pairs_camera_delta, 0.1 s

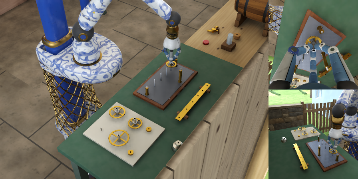R 199 -164 1823, 4 71 71, 80 40 -45, 7, tips 0 -10 146, 11 6 146, -10 6 146. Base. Camera 2094, -4 -71 -70

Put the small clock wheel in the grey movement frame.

position x=-1 y=+4 z=+3 grip=-7 thumb thumb_x=+0 thumb_y=+9 thumb_z=-5 index index_x=-13 index_y=-6 index_z=-7 middle middle_x=+13 middle_y=-6 middle_z=-7 | base forward=+0 left=+0 turn_left=+0.0
